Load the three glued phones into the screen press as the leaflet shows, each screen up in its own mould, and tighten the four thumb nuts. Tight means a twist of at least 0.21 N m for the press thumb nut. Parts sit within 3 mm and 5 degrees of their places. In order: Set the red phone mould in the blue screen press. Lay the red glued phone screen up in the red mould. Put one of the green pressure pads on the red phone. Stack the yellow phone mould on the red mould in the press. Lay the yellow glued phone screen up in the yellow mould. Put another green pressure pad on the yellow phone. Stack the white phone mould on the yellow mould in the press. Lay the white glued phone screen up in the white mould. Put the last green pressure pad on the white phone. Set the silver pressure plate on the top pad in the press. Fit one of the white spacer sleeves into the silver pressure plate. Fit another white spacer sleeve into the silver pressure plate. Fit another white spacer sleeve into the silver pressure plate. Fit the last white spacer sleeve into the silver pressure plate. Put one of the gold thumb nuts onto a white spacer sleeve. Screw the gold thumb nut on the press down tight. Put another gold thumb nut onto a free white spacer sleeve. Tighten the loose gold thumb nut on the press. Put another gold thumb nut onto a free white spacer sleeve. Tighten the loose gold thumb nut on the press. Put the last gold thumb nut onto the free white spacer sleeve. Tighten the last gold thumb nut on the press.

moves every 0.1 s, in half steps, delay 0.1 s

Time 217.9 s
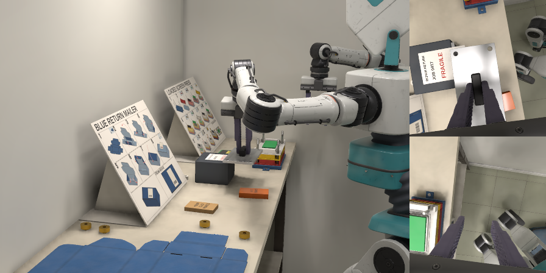C513 R606606771500600500597500478054e676551798 L534611689505598519597500475018e538564601

L545482616e455466612
L543482616502498499500e465466616
L544484614
L545486616
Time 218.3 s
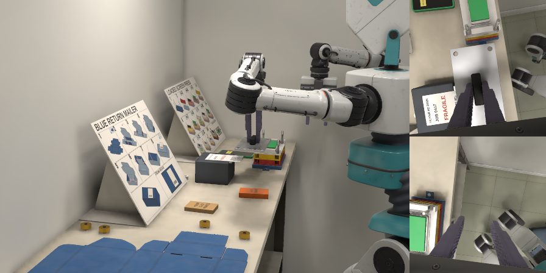C513 R606606771500600500597500477054e676551798 L544608714505598519597499476018e527557625

L545490616501498502500
L545494616
L545496616e518484617
L544496612e527482607
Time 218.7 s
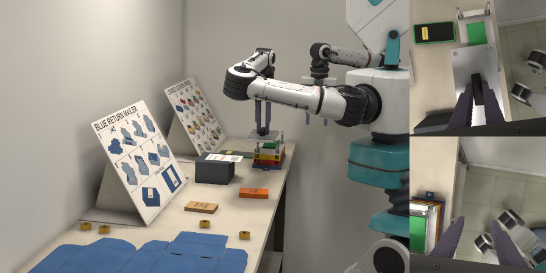C513 R606606771500600500597500478054e676551798 L554606739504598518597500477018e526553653

L539494603502498499500
L531496580
L519496555
L507500525
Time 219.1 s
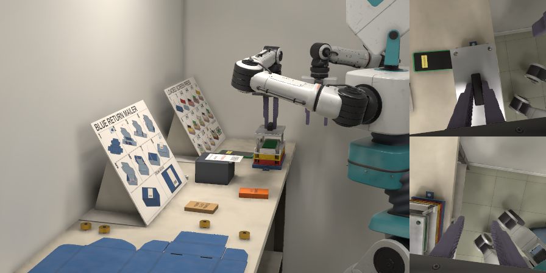C513 R606606771500600500597500477054e676551798 L563606759505598518597499478018e533550675

L500504506
hold
hold
hold
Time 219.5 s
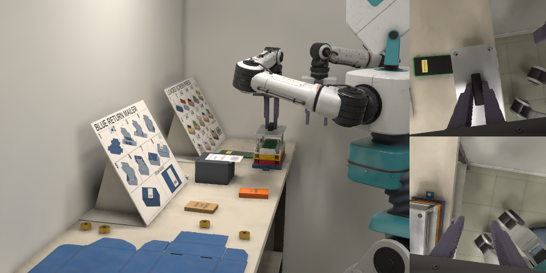C513 R606606771500600500597500478054e676551798 L563607760505598519597500478018e534551678

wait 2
L498500501
L498502501
L500508500
L500510500
L499514498
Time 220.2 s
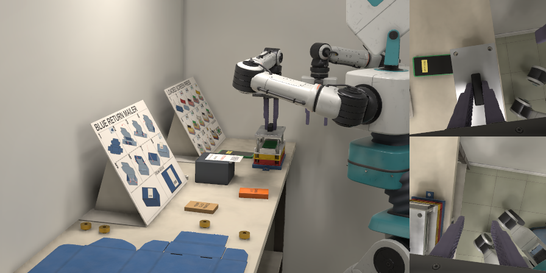C513 R606606771500600500597500477054e676551798 L563608761505598519597500478018e534551678

L500518500
L500530500
L502540499
L501532497
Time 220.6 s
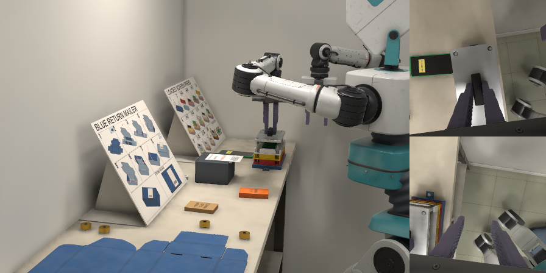C513 R606606771500600500597500477054e676551798 L563613761505598519597500478018e534554678

L500516500e499500498
L500504500
hold
hold
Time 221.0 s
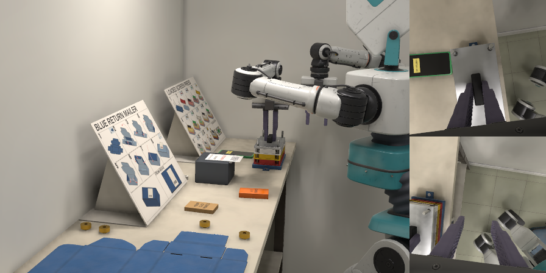C513 R606606771500600500597500477054e676551798 L563618760505598519597500478018e533555677

hold
L500500500500500500510
L500500500500500500508
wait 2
L500500500500500500500
L500500500
